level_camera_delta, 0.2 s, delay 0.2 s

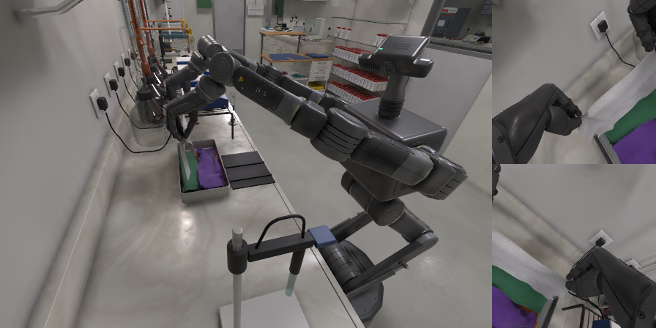R -236 318 809, -13 99 -4, -94 -14 -31, 0, tips 16 36 125, 22 49 125, 5 47 125, -13 47 122, -28 49 109. L -178 318 601, -15 99 -1, 98 15 8, 0, tips 14 -35 125, 22 -48 125, 4 -48 125, -12 -47 121, -27 -49 109. Base. Camera 547, 1 57 82, 100 -2 0

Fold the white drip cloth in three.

R492523498499501501500t501514495i499492497m499497499r500501500l500500500 L491522497500500501500t502486496i499507497m501502498r500500500l500501500 B500500500
